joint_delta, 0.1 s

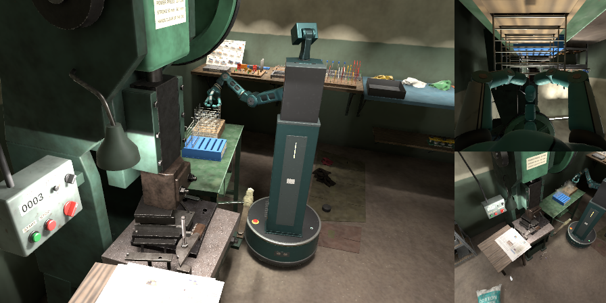R joints -62 58 62 44 -95 -143, 163 558 985, -86 4 -50, -29 -85 44, 16, tips 0 -16 137, 14 8 136, -14 8 136. Torso joints 545. Base. Camera -1870 166 1754, 87 12 -47, 15 -99 3

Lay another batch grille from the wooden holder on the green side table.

R483476529493507515501t500499500i500500500m501500500 B500500500
